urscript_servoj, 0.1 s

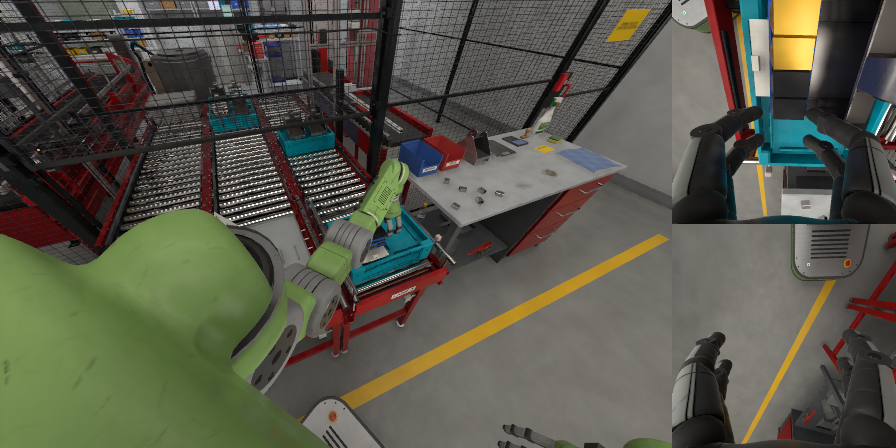R joints 19 -33 54 97 107 163 -2, 355 -291 198, 0 0 -100, 0 100 0, 126, tips 18 -74 147, 18 74 147, -18 74 147, -18 -74 147. L joints 14 42 28 30 143 119 11, 673 325 241, 7 -4 -100, 43 90 -1, 48, tips 18 32 146, 18 -32 147, -18 -31 146, -18 32 146. Torso joints 838. Base. Head 43 46. Camera 93 56 887, 51 48 -72, 68 -73 0
servoj([0.3337, -0.5770, 0.9411, 1.6925, 1.8636, 2.8435, -0.0415]) # right
rq_move(0) # right
set_thumb([0.018, -0.074, 0.147]) # right
set_index([0.018, 0.074, 0.147]) # right
set_middle([-0.018, 0.074, 0.147]) # right
set_ring([-0.018, -0.074, 0.147]) # right
servoj([0.2359, 0.7309, 0.4953, 0.5185, 2.4949, 2.0782, 0.1991]) # left
rq_move(157) # left
set_thumb([0.018, 0.032, 0.146]) # left
set_index([0.018, -0.032, 0.147]) # left
set_middle([-0.018, -0.031, 0.146]) # left
set_ring([-0.018, 0.032, 0.146]) # left
set_torso([0.838])
set_base([0.000, 0.000, 0.0000])
set_head([0.7503, 0.7990])

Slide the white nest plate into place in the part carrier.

servoj([0.2349, 0.7050, 0.5725, 0.5141, 2.4290, 2.1658, 0.1489]) # left
set_ring([-0.018, 0.032, 0.147]) # left
